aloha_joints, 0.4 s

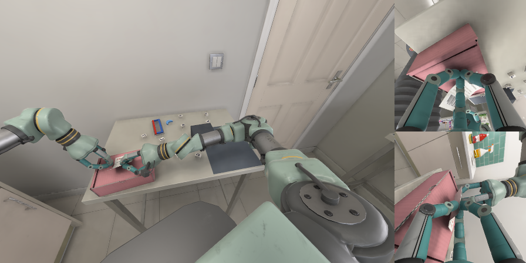R joints 66 42 -87 121 30 -24 96, 493 33 984, 42 86 -28, 70 -11 70, 0, tips 0 -12 144, 5 0 145, -5 0 145. L joints 91 26 -96 72 -96 95 1, 563 101 945, -16 -32 -94, 97 -23 -9, 2, tips 0 8 146, 7 -5 146, -8 -5 147. Torso joints 363. Base. Camera 97 -45 1405, 63 -40 -67, -53 -85 0
[1.588, 0.459, -1.669, 1.252, -1.678, 1.652, 0.026, 0.01, 0.000, 0.008, 0.146, 0.007, -0.005, 0.146, -0.008, -0.005, 0.147, 1.159, 0.728, -1.513, 2.111, 0.520, -0.421, 1.674, 0.00, 0.000, -0.012, 0.144, 0.005, 0.000, 0.145, -0.005, 0.000, 0.145, 0.363, 0.000, 0.000, 0.000]

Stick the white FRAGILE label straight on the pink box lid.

[1.582, 0.456, -1.671, 1.249, -1.680, 1.649, 0.026, 0.03, 0.000, 0.011, 0.147, 0.009, -0.004, 0.147, -0.008, -0.005, 0.147, 1.065, 0.724, -1.426, 2.139, 0.382, -0.471, 1.637, 0.04, 0.000, -0.002, 0.138, -0.013, -0.008, 0.133, 0.014, -0.008, 0.132, 0.363, 0.000, 0.000, 0.000]
